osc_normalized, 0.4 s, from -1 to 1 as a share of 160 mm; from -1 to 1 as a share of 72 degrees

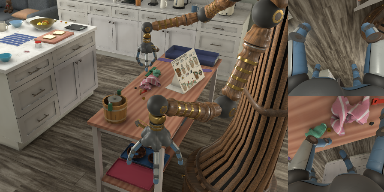R 562 -616 771, 0 1 -100, 100 0 0, 44, tips 0 -32 178, 146 0 157, 0 32 179, -146 0 158. L 542 512 821, 0 0 -100, 0 -100 0, 195, tips 0 110 179, 110 0 179, 0 -110 179, -110 0 179. Base. Camera 615 1502 1714, -2 -87 -50, -100 1 2

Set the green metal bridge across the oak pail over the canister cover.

[-0.189, -0.535, -0.169, -0.004, 0.001, -0.049, 0.54, 0.000, 0.000, 0.000, 0.000, 0.000, 0.000, 0.000, 0.000, 0.000, 0.000, 0.000, 0.000, 0.000, -0.002, 0.001, 0.000, 0.000, 0.000, -1.00, 0.000, 0.000, 0.000, 0.000, 0.000, 0.000, 0.000, 0.000, 0.000, 0.000, 0.000, 0.000, 0.000, 0.000, 0.000]
